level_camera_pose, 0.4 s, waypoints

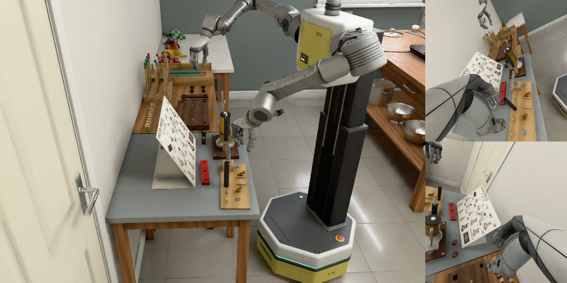R -68 635 1841, 0 100 0, -69 0 -72, 35, tips 14 25 134, 26 76 136, 7 76 136, -11 44 72. L 120 735 1210, 1 100 0, 57 0 -82, 36, tips 14 -25 134, 25 -76 135, 7 -77 135, -11 -44 71. Base. Camera 1007, 0 51 86, 100 0 0
R483659710500600500431500428035t500500500i500500500m500500500r500500500 L530684552501600500557500418036t500500500i500500500m500500500r500500500 B500500500

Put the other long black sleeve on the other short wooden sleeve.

R483659710500600500431500427036 L514712573500600500537500407036r500500499
